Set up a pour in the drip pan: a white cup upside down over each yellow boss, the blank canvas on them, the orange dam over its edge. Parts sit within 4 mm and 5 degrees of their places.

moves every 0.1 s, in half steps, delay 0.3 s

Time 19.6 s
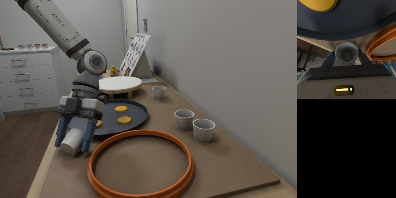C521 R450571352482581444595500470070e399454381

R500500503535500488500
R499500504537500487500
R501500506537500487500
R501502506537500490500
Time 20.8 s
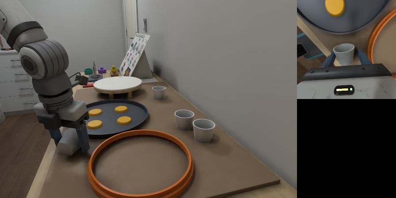C521 R451572354504599515595500469070e387445361

R501498506535500488500
R503496507535500488497
R501496506537500487500
R500496503537500487500
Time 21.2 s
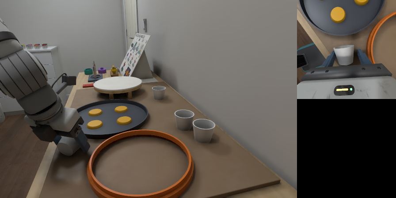C521 R451572355513590541595500469070e387447353

R500498503535500488500
R500496503534498490500
R500496503531498491500
R500496503526500491500
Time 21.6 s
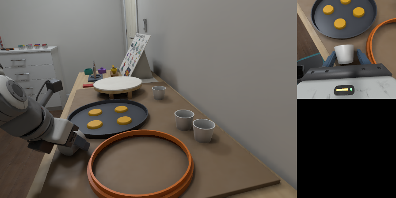C521 R451571356522572566595500469067e390454342

R499498502516502494500
R500500500
hold
R499500502500498500497
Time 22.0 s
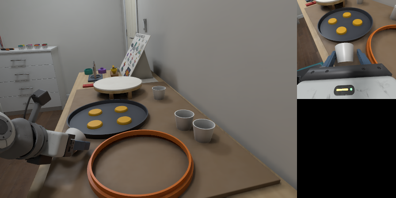C521 R452570357525557579595500470067e392460337

hold
R500500500
R500500500499500502497
hold
